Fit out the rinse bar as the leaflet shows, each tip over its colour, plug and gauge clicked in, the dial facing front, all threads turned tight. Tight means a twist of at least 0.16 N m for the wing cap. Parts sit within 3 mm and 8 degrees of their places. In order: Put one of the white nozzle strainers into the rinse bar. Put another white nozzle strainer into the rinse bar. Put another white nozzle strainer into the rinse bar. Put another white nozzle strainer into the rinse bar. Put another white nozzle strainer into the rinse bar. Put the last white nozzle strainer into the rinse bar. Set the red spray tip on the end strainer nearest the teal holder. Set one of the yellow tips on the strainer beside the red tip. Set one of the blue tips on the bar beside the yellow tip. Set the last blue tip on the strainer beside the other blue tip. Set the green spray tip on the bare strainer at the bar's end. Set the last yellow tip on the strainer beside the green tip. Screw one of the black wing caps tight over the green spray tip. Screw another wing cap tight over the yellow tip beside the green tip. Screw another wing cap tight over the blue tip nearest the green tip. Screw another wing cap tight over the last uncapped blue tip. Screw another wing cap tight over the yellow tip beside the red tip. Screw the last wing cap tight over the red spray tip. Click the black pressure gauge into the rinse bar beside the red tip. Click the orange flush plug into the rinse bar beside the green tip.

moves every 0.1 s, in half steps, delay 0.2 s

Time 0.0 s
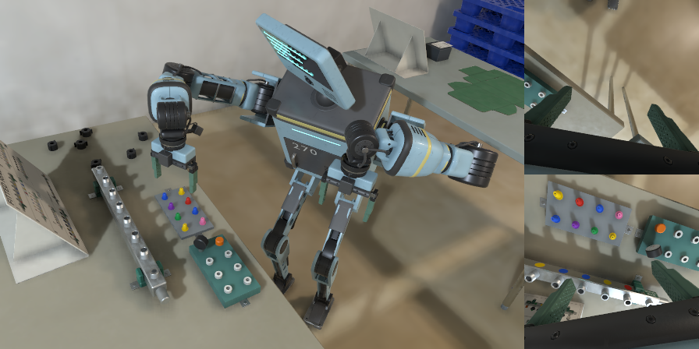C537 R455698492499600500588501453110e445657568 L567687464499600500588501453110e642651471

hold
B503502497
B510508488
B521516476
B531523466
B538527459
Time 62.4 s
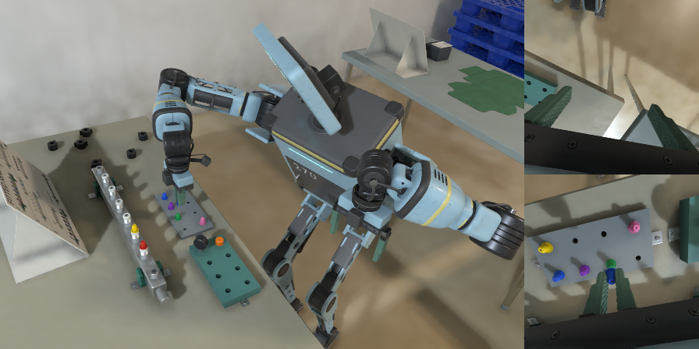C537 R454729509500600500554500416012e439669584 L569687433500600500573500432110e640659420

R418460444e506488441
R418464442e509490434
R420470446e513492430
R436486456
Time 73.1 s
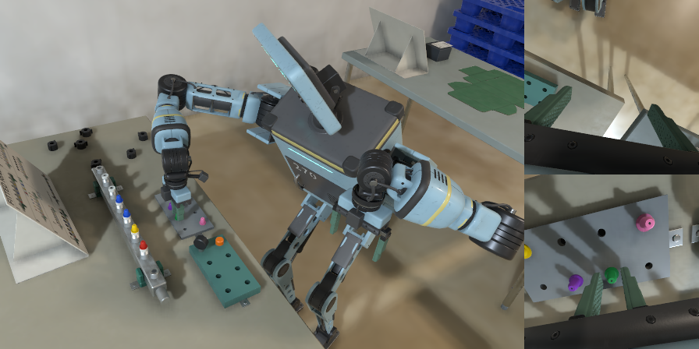C537 R452744508500600500554500416027e438675583 L569687433500600500573500432110e640659420

hold
R500496500
R498478500
R490458503
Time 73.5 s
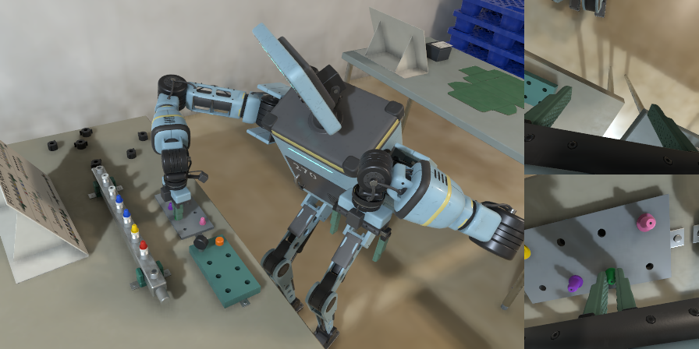C537 R452744508500600500554500416012e438675583 L569687433500600500573500432110e640659420

R465444513
R436440523
R413442530e507482535
R404446535
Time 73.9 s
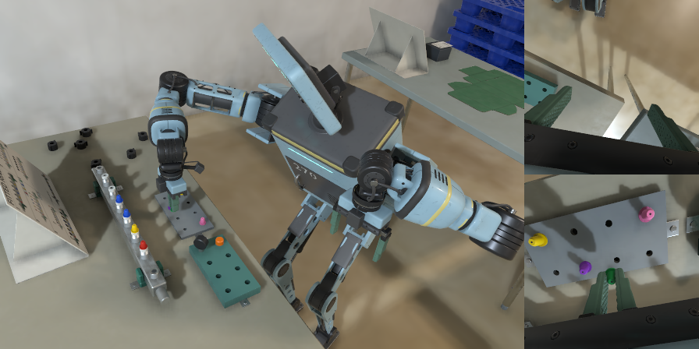C537 R449737509500600500554500416012e439673586 L569687433500600500573500432110e640659420

R400448537
R396452538500502500500
R394456536
R394460536
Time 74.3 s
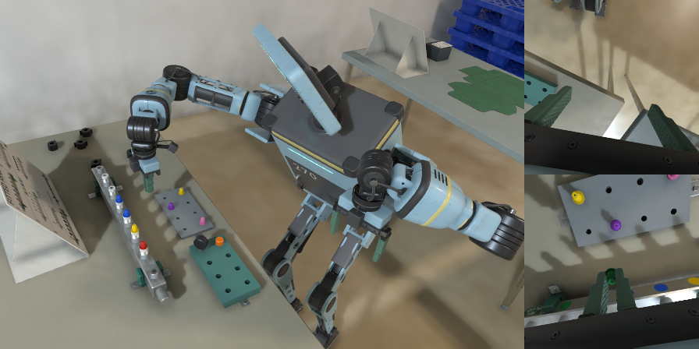C537 R429724516500600500554500416012e440670593 L569687433500600500573500432110e640659420

R394464538e501486490
R398472538
R415484529
R438500520
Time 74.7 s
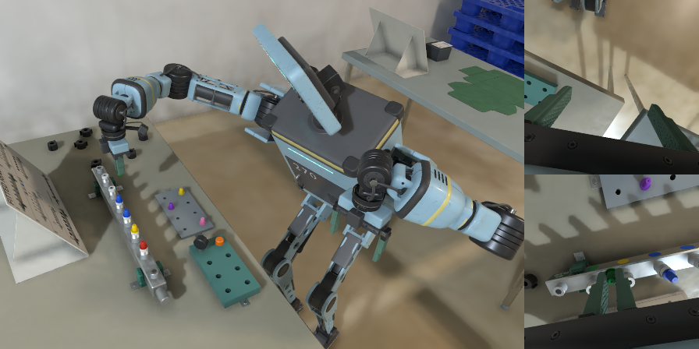C537 R403714525501600500553499415012e440669594 L569687433500600500573500432110e640659420

R467504510
hold
hold
hold
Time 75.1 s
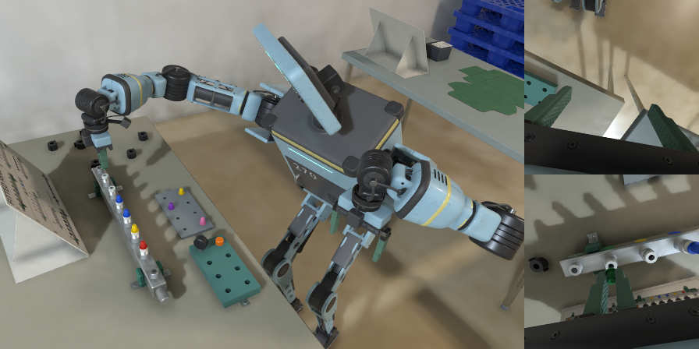C537 R392714529501600500553500415012e440669590 L569687433500600500573500432110e640659420

R498514500
R496530501500502502500
R498536502
R500532502
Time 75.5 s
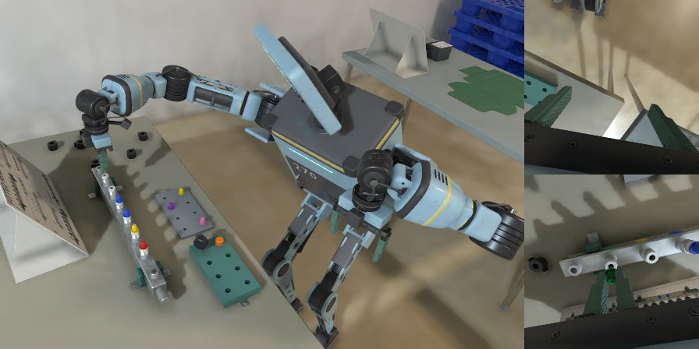C537 R392714529500600500553500415012e440669590 L569687433500600500573500432110e640659420

R500522500
R500512500
R500506500
hold
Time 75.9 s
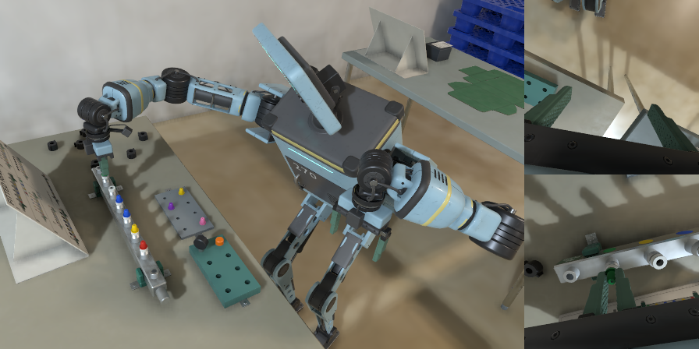C537 R392721529499600500552501415012e439672591 L569687433500600500573500432110e640659420

hold
hold
R500500500500500500515
hold
hold
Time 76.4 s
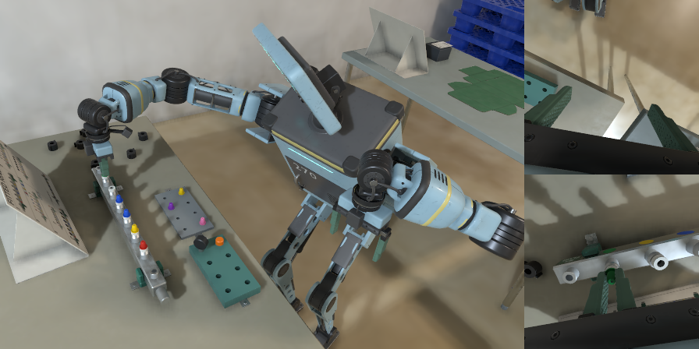C537 R392722529499600500552501415012e439672591 L569687433500600500573500432110e640659420

hold
R502490500
R502474500
R514464498498500498500
R534464500
